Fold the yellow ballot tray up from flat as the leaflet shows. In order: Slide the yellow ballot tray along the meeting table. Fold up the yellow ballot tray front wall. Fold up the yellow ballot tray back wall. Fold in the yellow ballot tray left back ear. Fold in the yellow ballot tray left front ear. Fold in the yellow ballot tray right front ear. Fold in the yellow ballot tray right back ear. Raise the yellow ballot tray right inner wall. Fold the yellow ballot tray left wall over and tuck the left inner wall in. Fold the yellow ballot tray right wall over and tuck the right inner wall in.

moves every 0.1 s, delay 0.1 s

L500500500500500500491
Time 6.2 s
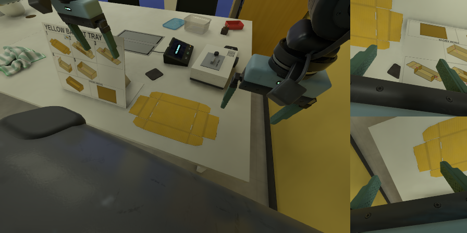C558 R547562290500600501408500540110e611518248 L440554343500600500408500540110e380519299

R500501500500502500500 L503505496
R499502501500505500494 L507512490500499500478e500507502
R498504502500510501500 L514524480499499501500e499513503
R496506504500516501493 L522536471499498501473e500511503
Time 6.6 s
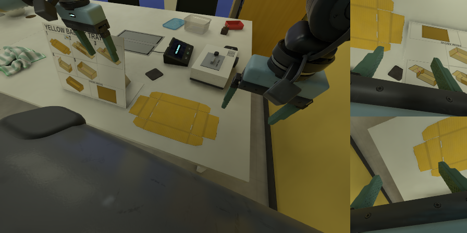C558 R546562290500600501410499544104e611518249 L442558340500600499408500539081e380520299

R495508505499523502500 L528546464499497501500e503509505
R494510506499528502492 L532551458498497501481e509508510
R493512506499532502500 L532552457498497501500e515506514
R491514507498537503490 L531552458498497501500e521506518
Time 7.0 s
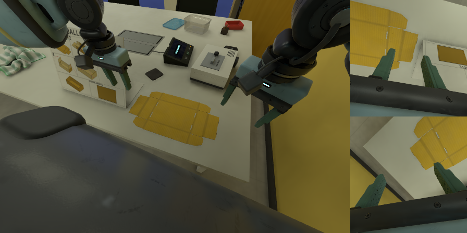C558 R544566293497600500432498573089e610519250 L454578324497600497407499536049e381524302

R489516507498541503500 L529548461498498501500e527507521
R489517508497544503490 L528544464498498501500e529507522
R487518508496547503500 L527543466499497501500
R486518508495549503490e492503508 L526541466499497501500
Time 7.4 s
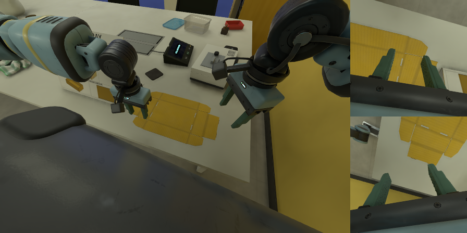C558 R539572296492600499488500599069e607519252 L466597307495600494405497532049e392526311

R484517509495551503500e491499508 L522535471
R484519509494552503490 L516527478499499500500e525514513
R483520509493552503500 L509516487499499500500
R482519510492552503491 L503506495
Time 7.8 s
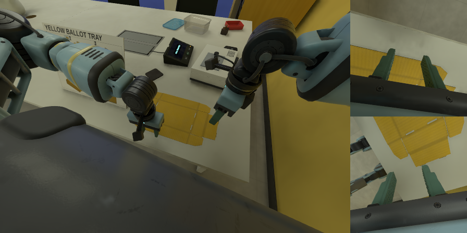C558 R533581300486599498560510580049e603521256 L475612296494600493405496530049e407532319

R482516511492551502500 L501500500
R482517511491549502492e486501510
R483516511491547502500
R483516511491545502494
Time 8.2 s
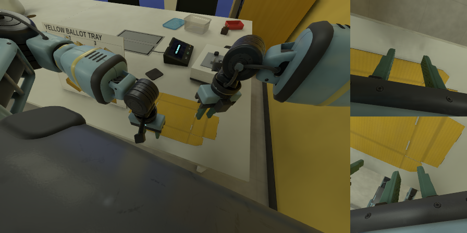C558 R525589305481598498597519517032e598524261 L476613295494600493404496529049e408534320

R484516511491544502500
R484514512491542502493
R484515513489543502500
R484516514488545502493
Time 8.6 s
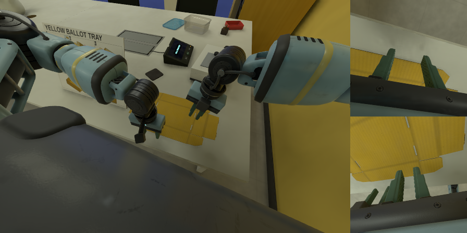C558 R518596310476597497586520452019e592527265 L475613295494600493404496529049e408534320

R484516515487547502500e482504509
R484517516487548502496
R484516517486547501500
R486516516486544501495
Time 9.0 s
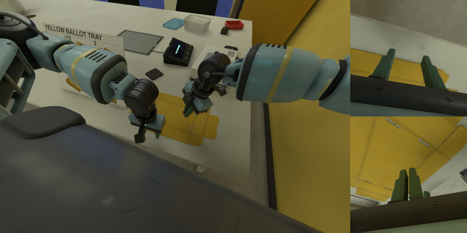C558 R511603316471596497533507406005e584529269 L475613295494600493404496529049e408533320

R488515514487539501500
R490513512489534501500
R493510509491526501500
R495506506494518501500
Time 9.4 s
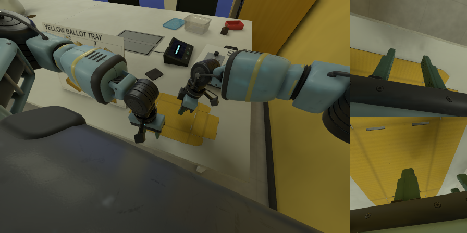C558 R505609322467594496475487404000e575534272 L475613295494600493404496529049e408533320

R498503503497510501500
R499501501
hold
hold
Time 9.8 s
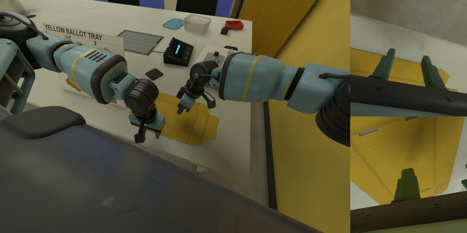C558 R505610323466594496466484407000e574535272 L475613295494600493404496529049e408533320

R498509501
R497517502
R497520502
R498517502
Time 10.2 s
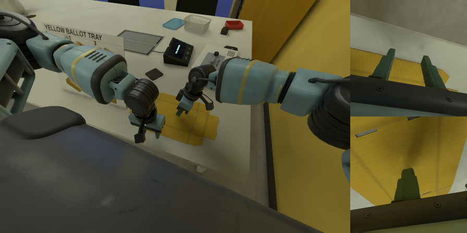C558 R504615324466594496467484407000e573537273 L475613295494600493404496529049e408533320

R499512501
R500508500 L501500500
R505508498 L505501499
R512508496 L512501497
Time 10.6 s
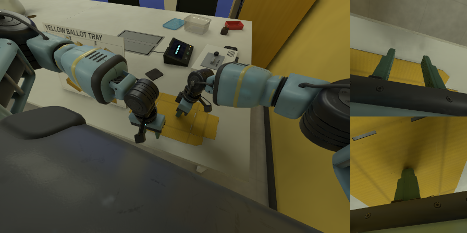C558 R504618325465594497467484407000e572540274 L476613296494600493404496529049e409534320

R524508493 L521501495
R534508490 L529502493
R540509489 L535502491
R542509488 L537502491
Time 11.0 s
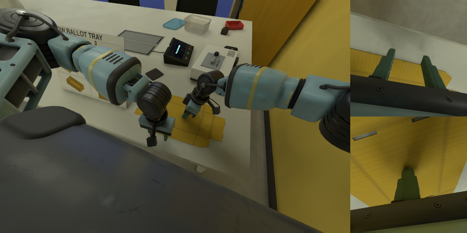C558 R513617322465593497467485407000e579539271 L486613293494600493404496529049e418535323

R541509488 L535502491e541502504
R538509488 L531502492e535501502
R530509490 L524501494e527501500
R521509493 L516503496
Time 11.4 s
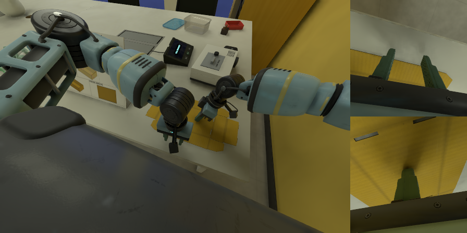C558 R527617318464593498467485407000e592537266 L500614289494600493404496529049e436536325

R512509496 L509510499
L505517500
L503516500
L501511500
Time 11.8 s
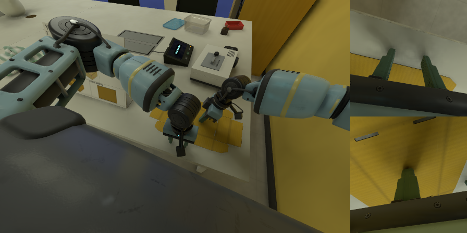C558 R531618317464593497467485407000e595537264 L503619288494600493404496529049e441539325

L500507500
hold
L500507500
hold
L500507502
R504510497 L499505507500501502500
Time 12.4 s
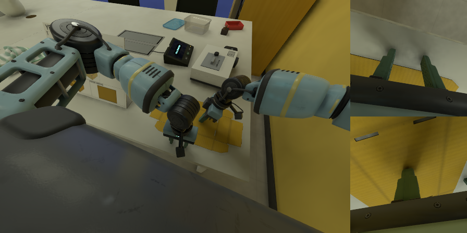C558 R531618317465594497467485407000e595537264 L504619288496600493404498529047e441540325

R503511497 L498503513500502502500
R502512496 L499502515
R502514496 L500502512
L501501508
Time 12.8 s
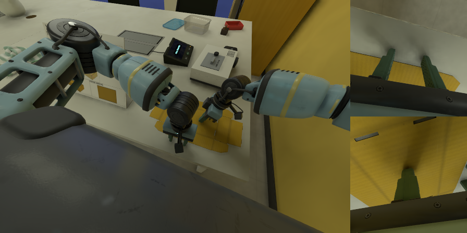C558 R531618317465594498467485407000e595537264 L503619291495600492405498532049e439540325

L501500505501499500500
L501499505500499497500
R501514496 L501497505499499494500
L501497506498501492500
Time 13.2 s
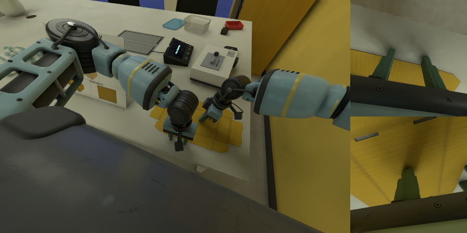C558 R530618317465594498467485407000e595537264 L503619292496600491405499532049e438540325

L501497507498504491500
L500497507499507492500
R501514496 L500496506500509493500e486496499
L501495505500507494500
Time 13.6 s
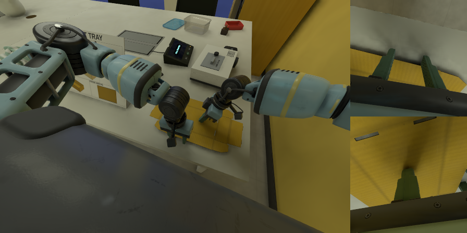C558 R531618317465594498467486407000e595537264 L503618292507599487408511538048e430541325

L502493506500505494500
L502489507499504494500
L503485509499503493500
L505482514499501492500
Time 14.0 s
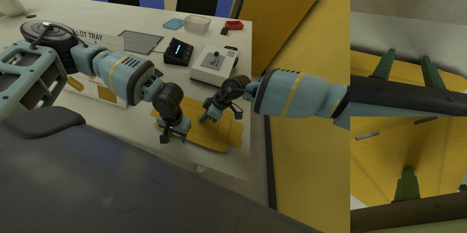C558 R531617318465594498466486407000e595536264 L503615293514598484413520545049e425540324

L507481519499500492500
L509484525499500493500
L511490529499501494500
L512498531
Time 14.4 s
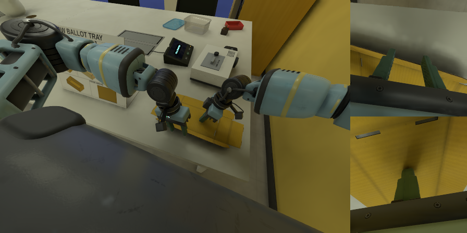C558 R531618318466594498466486407000e595536264 L505608299523595481415529544048e418538323

L510504528500500497500e503503500
L508507521500500498500e504501501
L505506513
R499514495499499499500 L502491505
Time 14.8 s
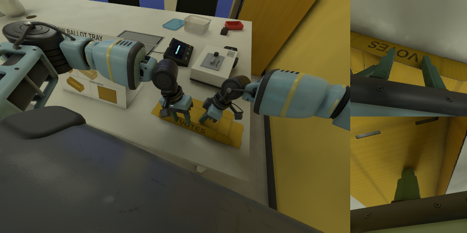C558 R531618318466594498466486407000e595537264 L509608309527594480416533544049e419539323

R499514495501499498500 L500475503
R499514495503500498500 L502478511503498499500
R499514495504500497500 L505489525506496498500
R499514495505499497500 L510499543509494497500
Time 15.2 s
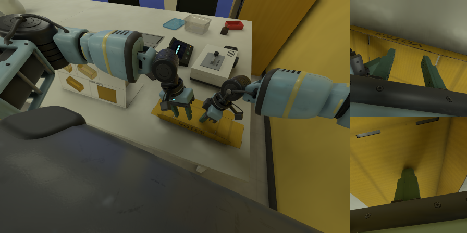C558 R531617318467595502466490406000e596535264 L509601312528594483416533544049e418536323

R499514495506499497500 L514503558511493498500e510497502
R499514495506500497500 L514507560510494501500e521499504
R499514495505500497500 L514509558508496505500e527499504
R499514495503499498500 L514514553507497510500e538501504
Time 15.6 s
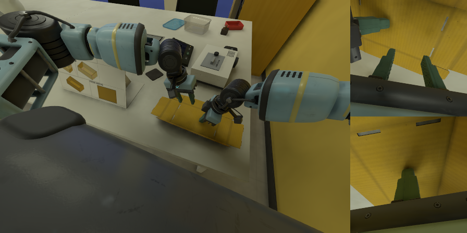C558 R531617317472595515466504406000e596529263 L515602336530595500412527540049e426535325

R499514495501499498500 L516516548507498514500e552502503
R499514495500499499500 L522523532508499517500e561504499
L526525518508500517500
L519527507506501512500
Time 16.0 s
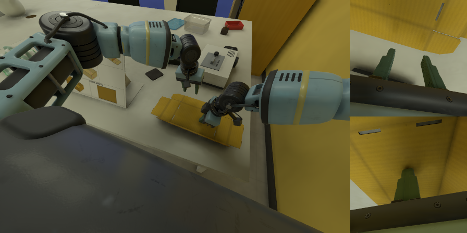C558 R531617317474595519466509406000e595527263 L522609352512599509408508539049e443536325

L509525502
L502520500
L501513500500500500500
hold
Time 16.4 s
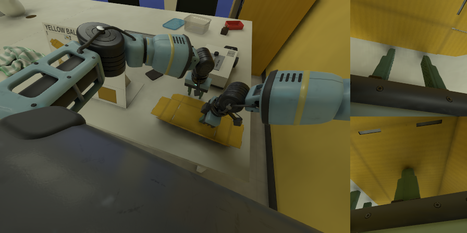C558 R531617317474595519466510406000e595527263 L527619354502599514409496540049e456541323

hold
R500515496 L504503496500503500500
R500515497 L507503493500506500500
R501515498 L505503491
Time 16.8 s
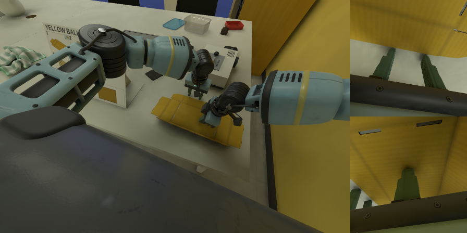C558 R531617317474595519466509406000e595527263 L527619354503599515409496542048e456542323

R502516498498500500500 L502503493499502501500
L501502493
R502516499 L501501493498502500500
L501500493497502497500
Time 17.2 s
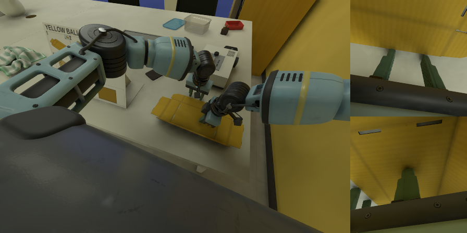C558 R531617317473595518467508406000e596528263 L528619353503599516410496544048e456542323

L501499493495502494500
L500499493493500492500e485500503
L500499492493498492500
L500499492493495493500
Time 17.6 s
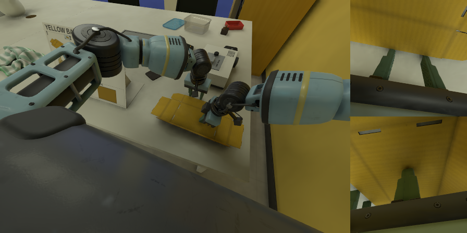C558 R531618317473595518467508406000e596528263 L528618353511599513410504544048e452542324

L500500493493492494500
L500498494494493495500
L500496493494496495500
L499492491494497495500
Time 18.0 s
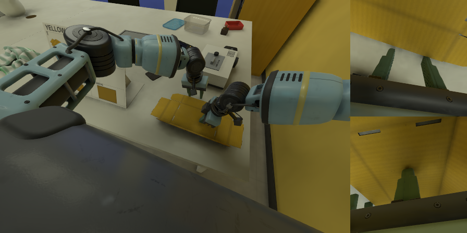C558 R531618317473595517467508406000e596528263 L527617352519598509408515535049e446542325

L498489489494497494500
L496485485494498494500
L494485480494500494500
L492489474494501495500
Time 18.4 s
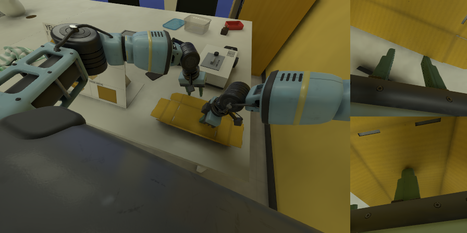C558 R531618317473595517467508406000e596528263 L526611350528596505408525531049e439541325

L490495471494500496500e475496499
L489504470495500497500e479499499
L489508475496500498500e481502498
L492509482e489503499
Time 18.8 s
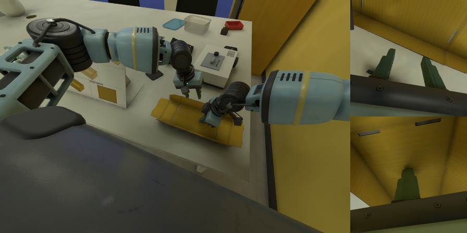C558 R531617317473595517467508406000e596528263 L522607339534594500411533531048e428539325

L495507489498500500492
L497494496
L498478504499501500479
L497477511501505500500
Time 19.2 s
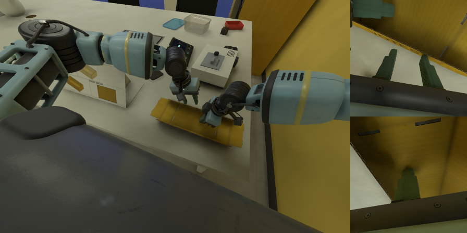C558 R531617317473595517467508406000e596528263 L520607334535594499411533531040e426539325

L495485520503510501483
L490496532506521503500
L485503541509532504492e503501500
L483508542513538505500e504501500
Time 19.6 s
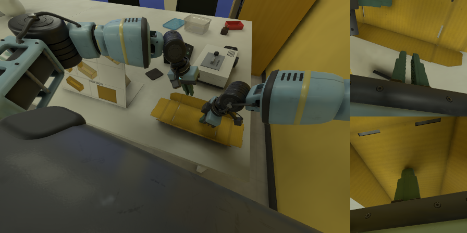C558 R531617317473595517467508406000e596528263 L516600345532595498420528553004e426537325

L482510539518540506495e502500500
L483518530518535507500
L486524521514526506500
L492529513509515504500
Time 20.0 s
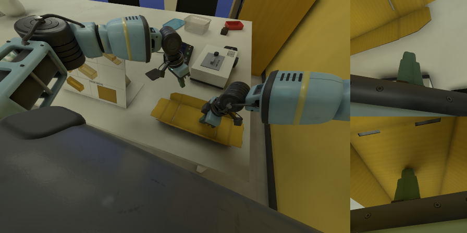C558 R531618317473595517467508406000e596528263 L509604358525597504454508588000e426538325

L497531506
L500524502
L501512502500500500500
hold
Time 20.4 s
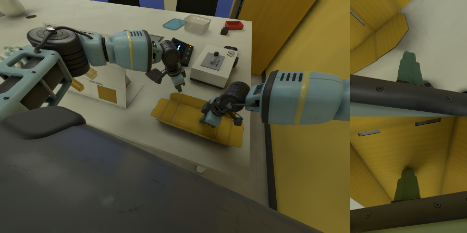C558 R531618317474595517467508406000e596528263 L507616361523597509466500594000e427544325

hold
L500501501
hold
L497501498
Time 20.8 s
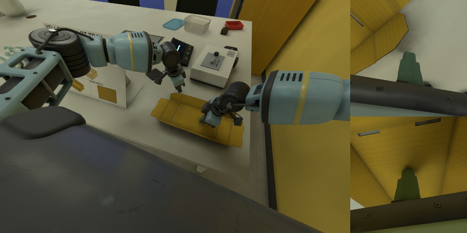C558 R531618317473595517466508406000e596528263 L507616361523597509466499594000e427543325

L487502486499498500500
L477503474498497501500e471494495
L478503469495498502500e477494496
L485503469492499503500e486496497
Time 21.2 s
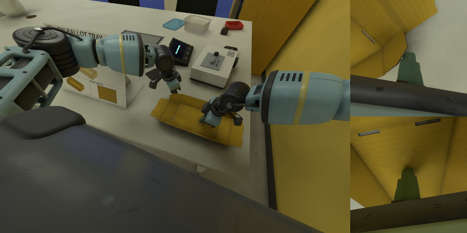C558 R531618317474595517466508406000e596528263 L500616353522597508464501593000e420542324

L494503470490499504500
L503501472491500504500
L512502475493500503500
L520502480
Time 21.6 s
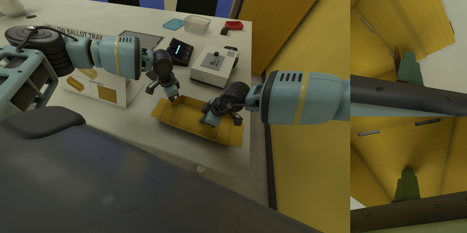C558 R531618317474595517466508406000e596528263 L499616339517598496463510592000e417542323

L525502487498500501500
L527501494
L526501502e524499503
L520498506
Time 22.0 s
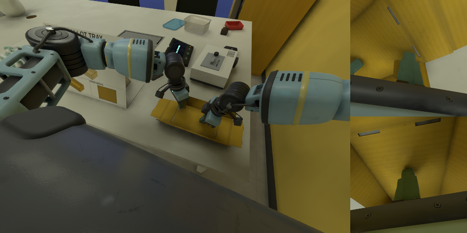C558 R531618317473595517466508406000e596528264 L510616334516599493463512592000e429542325

L508485503
L497472497500502499500
L485468491501508499500
L475472486502516499500
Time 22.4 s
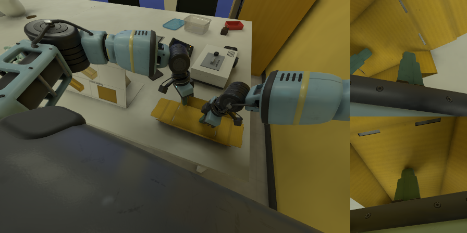C558 R531618317473595517466508406000e596528263 L510606333516598493468512594000e426538325

L466480481504527498500e464487493
L460488475506535498500e457491489
L460496467506535498500e457495487
L464501463504531499500
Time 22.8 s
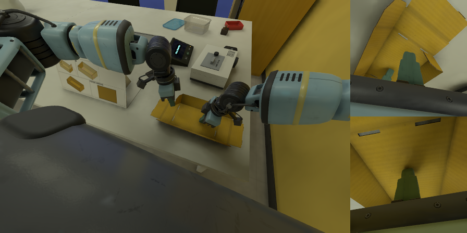C558 R531618317474595517466508406000e596529264 L496600324517598494506505600000e413535322

L467506461503524500500
L473508465502517499500
L481519471500509500500
L488528481
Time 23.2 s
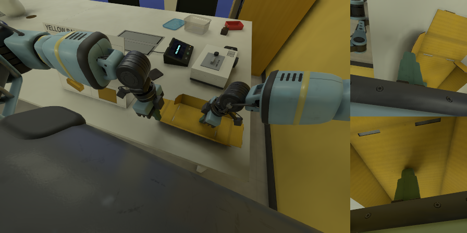C558 R531618317474595517466508406000e596528263 L483602307517598494538499592000e399535316

L495533493
L501531506e504512502
L507522524e510504505
L511512536500500500500
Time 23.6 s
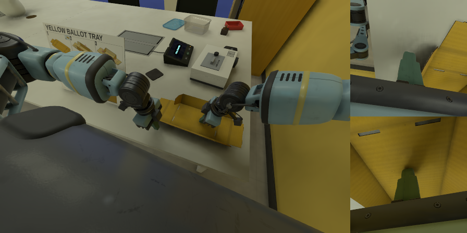C558 R531618317474595517466508406000e596528264 L481615305516598493539500592000e398541316

L513504537
L514503534
L518505527
L523505521
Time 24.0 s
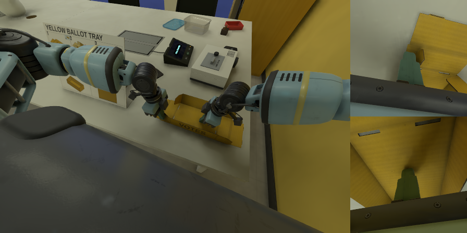C558 R531618317474595518466508406000e596528264 L487615319516598493539500592000e403541318

L528502511
L529501503e528499509
L527501494e525499507
L524501488e521500505
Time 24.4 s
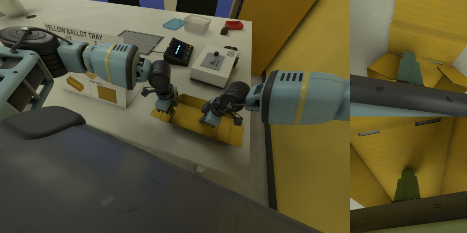C558 R531617317473595517466508406000e596528263 L498616322516599493539500592000e414542322

L517501484e516499504
Re496506503 L513500486e512499503
L514494499
R501514501 L521490511499500498500
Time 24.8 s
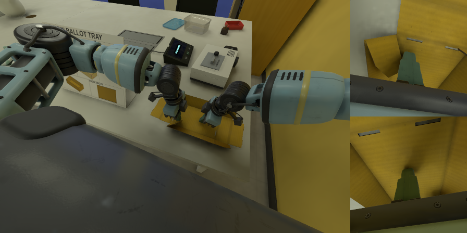C558 R531617317474595517466508406000e596527263 L505615316516599493539500592000e422541324

R501506500 L531496514496500492500
R502495500499499499500 L535504512494500488500
R504476496498495498500 L526513506496500491500
R506459490497491497500 L514517501
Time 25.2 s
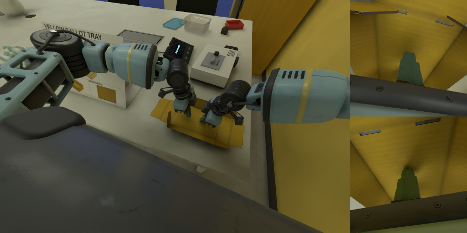C558 R531615316474595516468507406000e595526262 L518615320527596488538501592000e427544324

R510462480498488496500 L505515498
R515475472499487495500 L501510500
R520487461499487494500
R522494451499488494500
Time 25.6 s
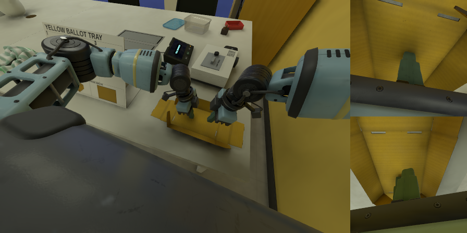C558 R538601304480598509488507401000e603515255 L520618321529595488539500592000e430548324

R520498448499491496500
R517502450499493497500e518486476
R511516456e512495485
R505529465e512515494
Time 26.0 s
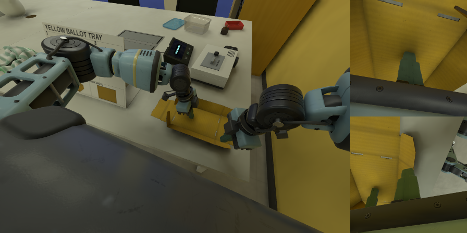C558 R545601285484598507499507400000e610511246 L520618321529595488538500592000e430548324

R501534480e509531503
R501530495500500500500e507531505
R500518501e504519503
Re501508501
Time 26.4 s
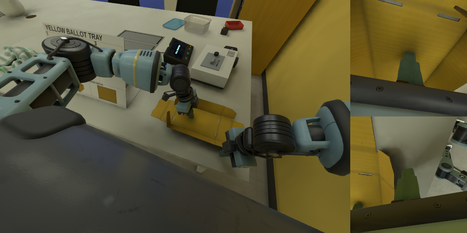C558 R545615278484598507499507400000e614522246 L520619321529595488539500592000e430548324

hold
R501500501
R503501504 L500509500
R512501516
